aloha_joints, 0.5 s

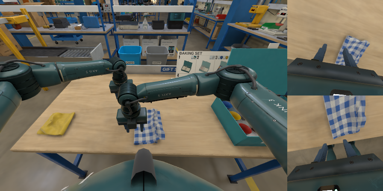R joints 86 7 -99 100 -95 84 -88, 360 39 121, 0 -4 -100, 4 -100 4, 51. L joints 89 24 -100 77 -86 78 -124, 533 105 132, -1 -4 -100, 6 -100 4, 52. Torso joints 424. Base. Head 0 43. Camera 112 0 557, 73 0 -68, 0 -100 0
[1.561, 0.420, -1.746, 1.347, -1.509, 1.366, -2.166, 0.48, 1.509, 0.127, -1.731, 1.752, -1.664, 1.459, -1.541, 0.46, 0.424, 0.000, 0.000, 0.000, 0.001, 0.749]

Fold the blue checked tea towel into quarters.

[1.465, 0.226, -1.758, 1.179, -1.550, 1.291, -2.182, 0.48, 1.448, 0.138, -1.787, 1.715, -1.733, 1.403, -1.518, 0.46, 0.424, 0.000, 0.000, 0.000, 0.002, 0.749]
